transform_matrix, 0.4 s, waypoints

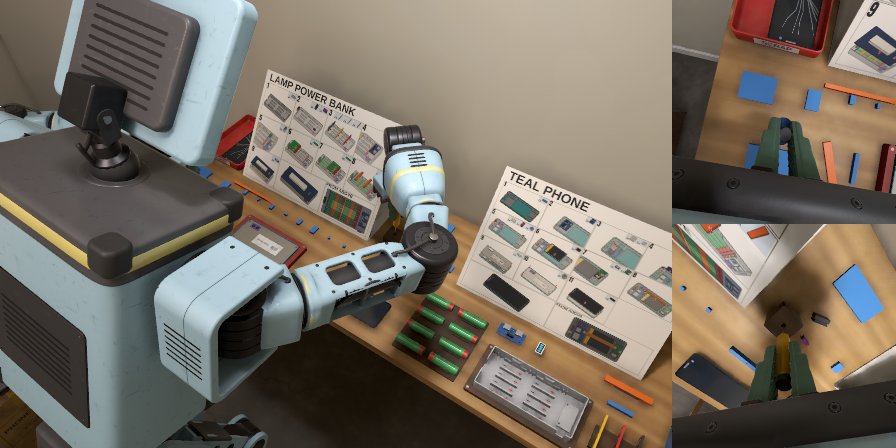R 581 -219 117, -1 -3 -100, 87 -49 0, 13. L 434 318 86, 43 0 -90, 0 -100 0, 10. Base. Camera -218 -632 1075, 54 40 -75, 59 -81 -1
right matrix: 0.494 0.869 -0.013 0.581 0.869 -0.494 -0.031 -0.219 -0.034 0.004 -0.999 0.117; gripper: 0.013
left matrix: 0.902 0.003 0.432 0.434 0.002 -1.000 0.002 0.318 0.432 -0.001 -0.902 0.086; gripper: 0.010
base: 0.000 0.000 0.000

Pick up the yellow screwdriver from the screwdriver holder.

right matrix: 0.494 0.869 -0.015 0.581 0.869 -0.494 -0.031 -0.219 -0.035 0.002 -0.999 0.106; gripper: 0.000
left matrix: 0.902 0.003 0.432 0.434 0.002 -1.000 0.003 0.318 0.432 -0.002 -0.902 0.086; gripper: 0.000
